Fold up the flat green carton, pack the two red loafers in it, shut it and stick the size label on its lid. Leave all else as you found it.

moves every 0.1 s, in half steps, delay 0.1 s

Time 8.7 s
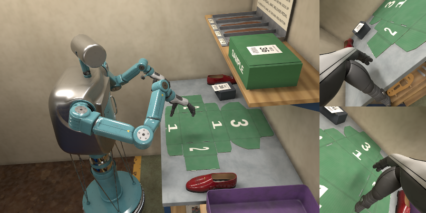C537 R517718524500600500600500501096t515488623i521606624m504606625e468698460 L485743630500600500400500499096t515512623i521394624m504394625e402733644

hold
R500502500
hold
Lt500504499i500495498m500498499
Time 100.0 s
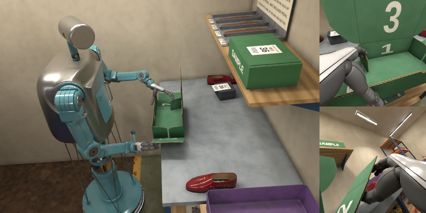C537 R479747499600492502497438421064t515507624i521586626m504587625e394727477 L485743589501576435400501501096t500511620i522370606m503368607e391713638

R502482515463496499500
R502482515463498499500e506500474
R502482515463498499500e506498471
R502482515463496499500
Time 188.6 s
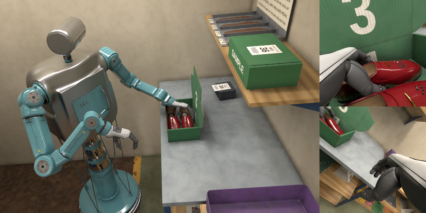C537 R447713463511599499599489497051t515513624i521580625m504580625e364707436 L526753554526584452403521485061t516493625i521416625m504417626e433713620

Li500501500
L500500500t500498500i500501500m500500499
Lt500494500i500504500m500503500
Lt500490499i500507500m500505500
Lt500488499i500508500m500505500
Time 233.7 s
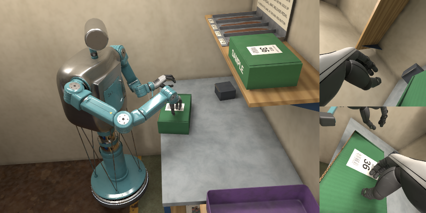C537 R506733551501600501544498590042t516519625i521576625m504576625e442697485 L508718608576553538453585476016t515468624i521438625m504438625e438741648

R497524501
R501516498
R501516498
hold
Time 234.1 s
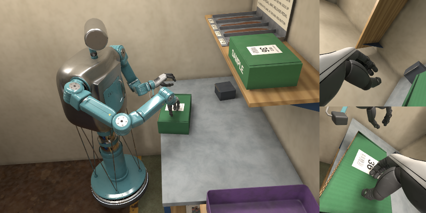C537 R506734552501600501544499590043t515518624i521576625m504576625e442698485 L508718609575553539453585476016t515468624i521438625m504438625e438740649

R501506498
R501494498
R501490498
hold
hold
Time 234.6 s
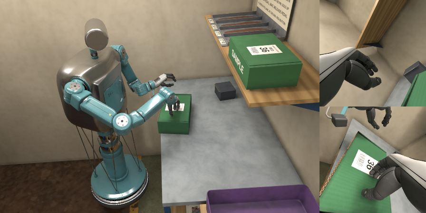C537 R506733551500600501544499590043t515517625i521576625m504576625e442697485 L508718609575553539453585476016t515468624i521438625m504438625e438741648

hold
hold
R497476489t500496500i500504500m500504500
R494456475t500493500i500507500m500507500
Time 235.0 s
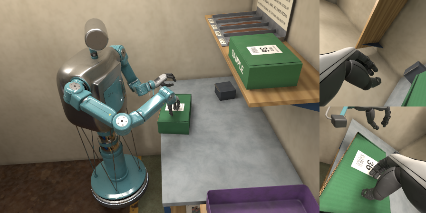C537 R506733551501600501544498590044t515517625i521576625m504576625e442697485 L508718609575553539453585476016t515468624i521438625m504438625e438740648

R494456452t500494500
R494472431
R496480421
R494482420
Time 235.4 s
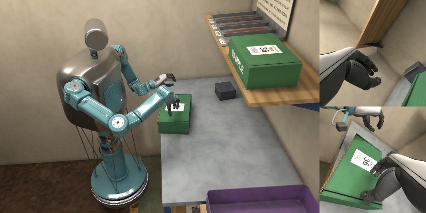C537 R505725540501600501544498590056t515511625i521582625m504583625e440694479 L508718609575553539453585476016t515468624i521438625m504438625e438740649

R493482421
R493482421e474482461
R494482420
R494482420
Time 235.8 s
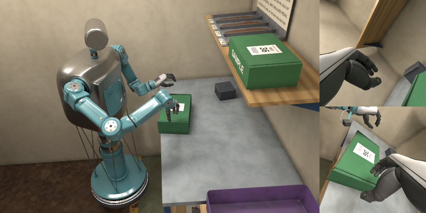C537 R503721523501600502544498590056t515511625i521583625m504583625e434692471 L508718609575553539453585476016t515468624i521438625m504438625e438740649

R496482421
R496482421
R496482421
R494482424
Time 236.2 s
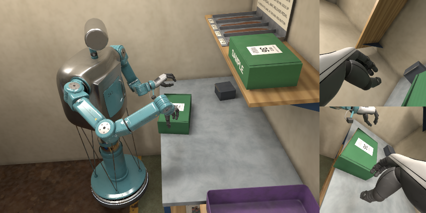C537 R502717507501600502544498590056t515511625i521583625m504583625e429689465 L508718609575553539453585476016t515468624i521438625m504438625e438740649

R495488453
R499496483
hold
hold
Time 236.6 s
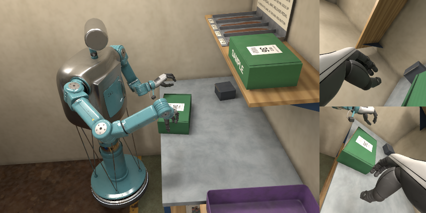C537 R501715498501600502544498590056t515511625i521583625m504583625e427687462 L508718609575553539453585476016t515468624i521438625m504438625e438740649

hold
R504506540501500498500t500506500i500495500m500495500 Lt500507500i500493500m500493500
R509510580 Lt500513500i500487500m500488500
R510514601503500499500i500495500m500495500 Lt500517500i500483500m500484500
R510516601504502498500t500504499i500498500m500499499e524512526 Lt500515500i500485500m500486500
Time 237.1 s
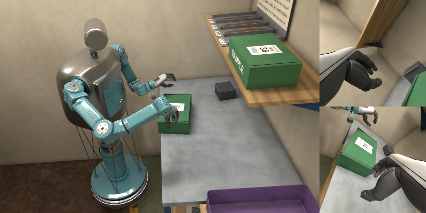C537 R503717509501600502544498590048t515516625i521578625m504579626e430689466 L508718609575553539453585476033t515477624i521429625m504429625e438740649

R511518599502504497500t501510498i500494499m500497499 Lm500491500
R511518599501506498500t500501500i500499500m500499500
R511520602500508500500t500505500i500495500m500496500
R512522600500510500500t500495501i500502501m500500501
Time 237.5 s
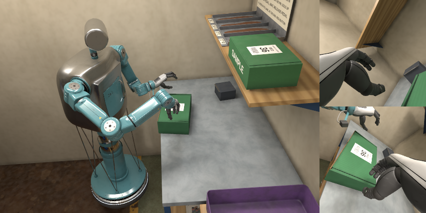C537 R505720530502600503547496588039t515521624i521575625m504576625e436692473 L508718609575553539453585476056t515489624i521417625m504418625e438741648

R511522599500510500500
R511522599501510503500m500501500
R511522599499512502500
R510522597499512502500
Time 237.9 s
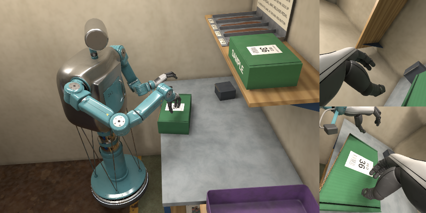C537 R507725551501600503553497585043t515518624i521576626m504576625e443694485 L508718609575553539453585476057t515489624i521417625m504418625e438741648

R507522586500512500500
R506522569500510500500
R503524539
R501526514
